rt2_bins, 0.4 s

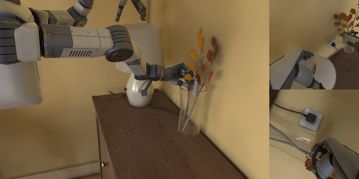R 659 -5 244, 71 -65 -27, 69 72 7, 0, tips 18 36 105, 20 52 107, 7 45 62, -10 43 56, -22 42 51. L 468 254 472, 0 0 -100, -100 0 0, 96, tips 15 12 123, 21 -106 124, 4 -106 125, -13 -107 122, -28 -104 102. Camera 187 -750 599, 26 88 -41, 96 -29 0

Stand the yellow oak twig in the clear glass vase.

0 127 128 122 129 127 127 255 128 119 131 126 138 135 128 128 128 128 128 128 128 128 128 128 128 128 128 128 128 0 128 128 128 128 128 128 128 128 128 128 128 128 128 128 128
